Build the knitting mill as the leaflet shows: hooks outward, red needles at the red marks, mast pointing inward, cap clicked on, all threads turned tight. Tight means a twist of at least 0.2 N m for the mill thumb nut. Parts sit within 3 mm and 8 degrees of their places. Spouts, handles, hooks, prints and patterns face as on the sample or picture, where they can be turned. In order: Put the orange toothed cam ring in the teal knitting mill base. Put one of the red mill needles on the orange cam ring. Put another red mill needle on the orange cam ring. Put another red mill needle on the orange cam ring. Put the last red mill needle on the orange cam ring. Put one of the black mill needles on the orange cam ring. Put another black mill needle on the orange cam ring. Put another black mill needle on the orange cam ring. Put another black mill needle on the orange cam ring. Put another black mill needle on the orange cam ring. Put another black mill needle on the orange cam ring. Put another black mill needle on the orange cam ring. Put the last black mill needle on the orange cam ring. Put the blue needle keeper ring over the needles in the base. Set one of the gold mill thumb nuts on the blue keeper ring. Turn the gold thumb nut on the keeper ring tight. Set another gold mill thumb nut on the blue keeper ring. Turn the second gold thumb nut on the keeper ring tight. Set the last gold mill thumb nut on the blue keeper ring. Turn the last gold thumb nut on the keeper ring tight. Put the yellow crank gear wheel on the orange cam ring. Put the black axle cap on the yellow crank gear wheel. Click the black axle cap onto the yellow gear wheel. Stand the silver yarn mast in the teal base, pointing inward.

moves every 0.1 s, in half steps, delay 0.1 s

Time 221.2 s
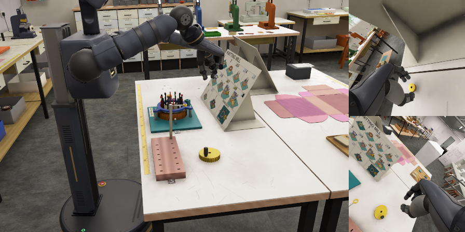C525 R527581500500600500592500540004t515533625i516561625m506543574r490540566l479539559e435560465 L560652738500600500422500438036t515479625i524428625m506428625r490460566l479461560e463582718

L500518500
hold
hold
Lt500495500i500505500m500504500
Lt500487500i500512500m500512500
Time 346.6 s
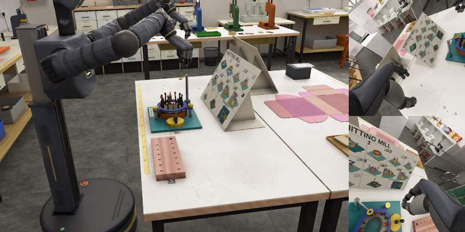C525 R508594581500600500594500466000t515540625i517550625m506544566r490542559l479541554e454557515 L503581692500600500410500543060t515491624i524416626m506416625r490460566l478461559e416568730

R490472376498464501500t500504498i500497499r500500501l500499501
R490472376500466500500t500496500i499505501m500500502r500500502e423518395
R491472378500466500500t500480501i498523502m500500505r500499504l500500502
R491472378498464501500t500472500i498532501m500500506r500499505l500500502
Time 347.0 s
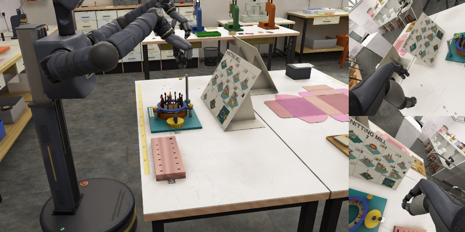C525 R506588554500600500600500492000t514538624i517550625m506544567r490542560l478540554e440561490 L503581692500600500410500543060t515491624i524416626m506416625r490460566l478461559e416568730

R491474378498464501500t501476499i499529500m500500505r500499504
R490474376500464500500i500518497r500499503l500500502
R491474378500464500500i500507498
R491482385500466500500l500500502e453510471
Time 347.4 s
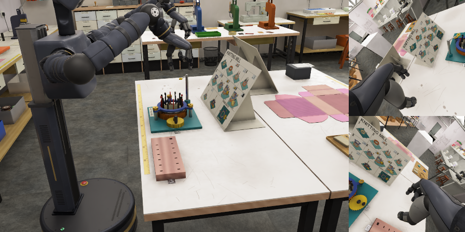C525 R503581528500600500598500519038t515511624i515583627m506544574r490540565l478540557e424567475 L503581692500600500410500543060t515491624i524416626m506416625r490460566l478461559e416568730

R493492400498470501500t500499500
R495506432498480501500
R496516464498488501500l501499501
R499514487
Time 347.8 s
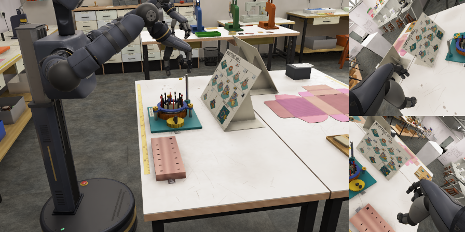C525 R502580507500600500592500539040t515509624i515585625m506544574r490540566l478540559e416570470 L503581692500600500410500543060t515491624i524416626m506416625r490460566l478461559e416568730

hold
hold
hold
hold
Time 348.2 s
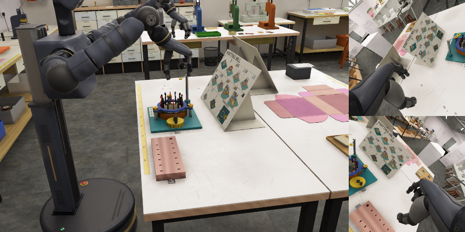C525 R501581505500600500591500541041t515509624i515585625m506544574r490540566l479539559e415571469 L503581692500600500410500543060t515491624i524416626m506416625r490460566l478461559e416568730

hold
hold
hold
hold
